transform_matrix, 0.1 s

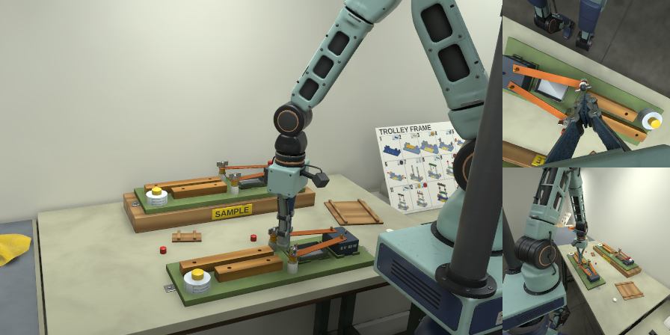R 321 235 92, 0 0 -100, -64 76 0, 0. Base. Camera -541 729 627, 85 -40 -35, -41 -91 4
matrix: -0.765 -0.644 0.004 0.321 -0.644 0.765 0.001 0.235 -0.004 -0.002 -1.000 0.092; gripper: 0.000
base: 0.000 0.000 0.000

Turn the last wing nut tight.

matrix: -0.765 -0.644 0.005 0.324 -0.644 0.765 0.002 0.230 -0.005 -0.002 -1.000 0.092
